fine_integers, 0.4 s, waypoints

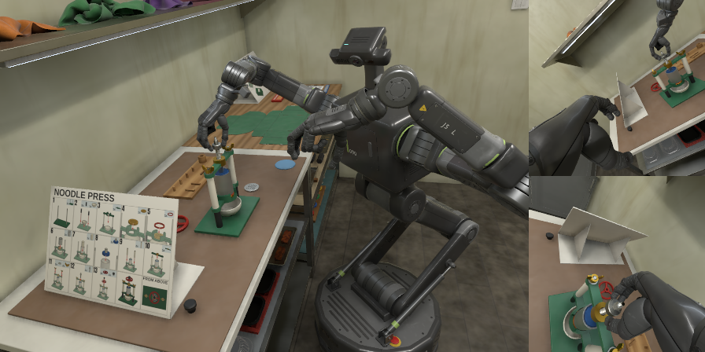R 513 -210 284, -1 -1 -100, 100 0 -1, 29, tips 16 24 124, 24 69 125, 6 69 125, -10 41 58, -22 41 53. L 440 234 385, 22 -20 -95, -71 64 -30, 66, tips 15 -6 124, 24 -87 125, 7 -88 125, -10 -41 66, -21 -39 60. Base. Camera 830 823 736, -36 -80 -48, -88 46 -10
51304,-21041,28356,-22222,-22185,199,2941,1624,2446,12440,2379,6911,12517,561,6863,12539,-966,4089,5826,-2176,4053,5290,43960,23406,38490,-12150,27323,-4143,6632,1514,-594,12439,2397,-8683,12512,654,-8770,12507,-976,-4068,6624,-2118,-3872,5974,0,0,0

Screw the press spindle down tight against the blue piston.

51351,-20832,28379,-10955,-29373,91,3330,1497,2270,12442,2379,7066,12515,558,7095,12538,-964,4082,6271,-2076,3854,5590,44023,23519,38428,-12164,27332,-4145,6626,1475,-560,12441,2395,-8699,12512,655,-8753,12505,-979,-4073,6623,-2096,-3865,5977,0,-8,1
